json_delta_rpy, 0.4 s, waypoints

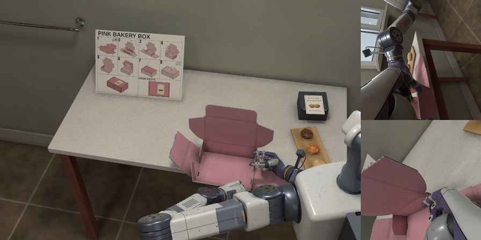R 445 165 93, 33 94 -4, 86 -32 -39, 55, tips 15 -1 124, 15 94 126, 6 44 74, -10 40 66, -21 39 59. L 318 263 55, 66 -13 -74, 8 99 -10, 34, tips 15 -13 124, 15 -80 125, 6 -44 74, -10 -40 66, -21 -39 60. Camera -699 514 1540, 69 -5 -72, -12 -99 -5

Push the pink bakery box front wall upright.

{"right": {"position": {"x": 1.0, "y": 0.0, "z": -10.7}, "rotation": {"roll": 0.0, "pitch": 2.0, "yaw": 0.0}, "grip": 0.61, "thumb": {"thumb_x": -0.1, "thumb_y": 0.1, "thumb_z": 0.0}, "index": {"index_x": -8.8, "index_y": 6.9, "index_z": -3.0}, "middle": {"middle_x": 0.2, "middle_y": 0.1, "middle_z": 0.4}, "ring": {"ring_x": -0.1, "ring_y": 0.1, "ring_z": 0.1}, "little": {"little_x": -0.6, "little_y": 0.2, "little_z": -0.8}}, "left": {"position": {"x": 22.6, "y": -13.4, "z": -15.3}, "rotation": {"roll": 1.6, "pitch": 0.6, "yaw": 1.2}, "grip": 0.36, "thumb": {"thumb_x": 0.0, "thumb_y": 0.1, "thumb_z": 0.0}, "index": {"index_x": 0.0, "index_y": -0.5, "index_z": 0.3}, "middle": {"middle_x": 0.0, "middle_y": 0.0, "middle_z": -0.4}, "ring": {"ring_x": -0.5, "ring_y": 0.0, "ring_z": -0.2}, "little": {"little_x": 0.7, "little_y": -0.1, "little_z": -0.1}}}
